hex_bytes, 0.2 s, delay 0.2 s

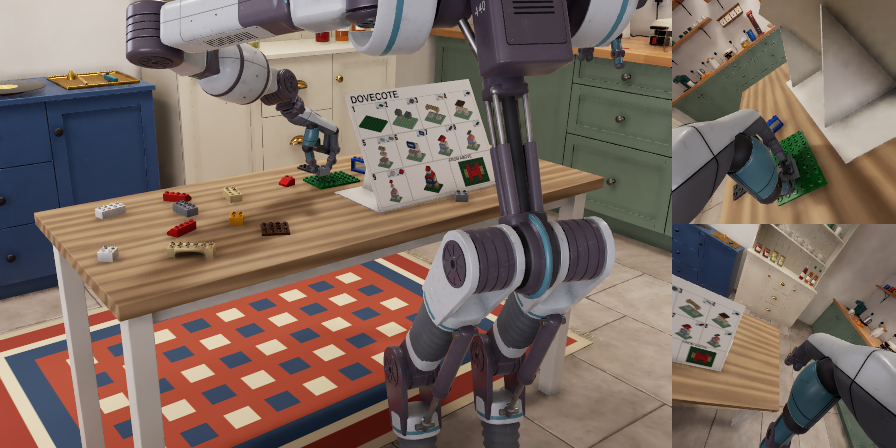R 651 243 1798, 0 100 0, -26 0 97, 119, tips 21 -14 152, 30 130 154, 6 130 155. L -38 544 1889, 2 100 1, -80 2 -59, 12, tips 21 -36 153, 23 -82 154, 9 -55 79. Base. Camera 594, 0 35 94, 100 0 0

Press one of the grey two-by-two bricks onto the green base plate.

800800800800800800000800800800800800800800800800800800800800800800FFF800800800800800800800800800800800800
